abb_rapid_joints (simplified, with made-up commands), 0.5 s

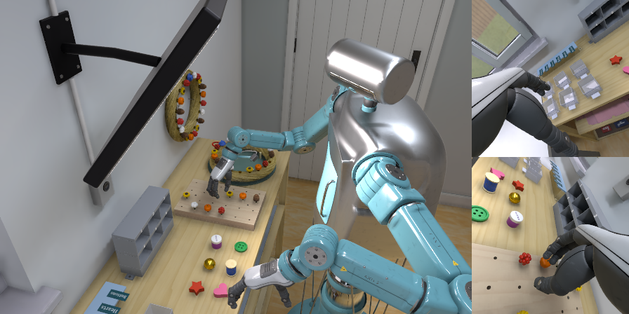R joints 26 27 -23 102 45 -75 -19, 481 -172 82, 0 -1 -100, 69 72 0, 35, tips 15 22 124, 24 71 126, 7 71 126. L joints -62 65 77 135 76 -69 22, 323 441 273, 0 0 -100, -100 0 0, 96, tips 15 12 123, 21 -106 124, 4 -106 125. Torso joints 383. Base. Camera 333 990 1026, 6 -83 -56, -100 -7 -1
T_ROB_R: MoveAbsJ [25.7,26.6,-22.7,101.7,45.4,-74.7,-18.7], v10, fine, tool0;
T_ROB_R: g_MoveTo 34.5;
T_ROB_R: Set_thumb [15.1,21.9,124.4];
T_ROB_R: Set_index [23.6,71.3,125.6];
T_ROB_R: Set_middle [6.7,71.4,125.5];
T_ROB_L: MoveAbsJ [-61.8,64.8,77.3,135.0,76.1,-69.0,21.7], v10, fine, tool0;
T_ROB_L: g_MoveTo 96.0;
T_ROB_L: Set_thumb [15.1,12.0,123.1];
T_ROB_L: Set_index [21.2,-105.7,124.2];
T_ROB_L: Set_middle [4.1,-106.2,125.3];
Set_torso [382.8];
Set_base [0.0,0.0,0.0];

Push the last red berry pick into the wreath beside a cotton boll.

T_ROB_R: MoveAbsJ [24.3,21.9,-27.5,94.2,42.6,-67.2,-23.0], v150, fine, tool0;
T_ROB_R: g_MoveTo 34.4;
T_ROB_R: Set_thumb [15.0,22.0,124.4];
T_ROB_R: Set_index [23.7,71.6,125.7];
T_ROB_R: Set_middle [6.7,71.4,125.6];
T_ROB_L: MoveAbsJ [-61.8,64.8,77.3,134.9,76.1,-68.9,21.7], v10, fine, tool0;
Set_base [0.0,-0.1,0.0];
